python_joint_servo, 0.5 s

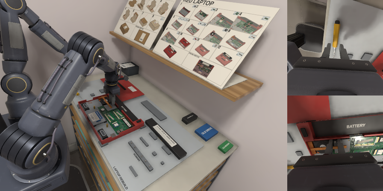R joints -35 56 -1 81 -19 56 47, 472 73 44, 1 0 -100, 0 -100 0, 15. L joints -1 12 -17 127 -25 40 103, 327 299 55, 0 0 -100, 99 14 0, 29. Torso joints 457. Base. Camera 134 -632 620, 53 64 -55, 81 -58 10
right.servo_j([-0.603, 0.973, -0.012, 1.413, -0.340, 0.975, 0.813])
right.gripper.move(0.015)
left.servo_j([-0.025, 0.202, -0.297, 2.213, -0.444, 0.692, 1.790])
left.gripper.move(0.029)
torso.move(0.457)
base.move(0.000, 0.000, 0.000)

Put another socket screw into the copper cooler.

right.servo_j([-0.594, 0.905, -0.011, 1.446, -0.336, 1.006, 0.793])
right.gripper.move(0.018)
left.servo_j([-0.026, 0.201, -0.297, 2.214, -0.445, 0.692, 1.791])
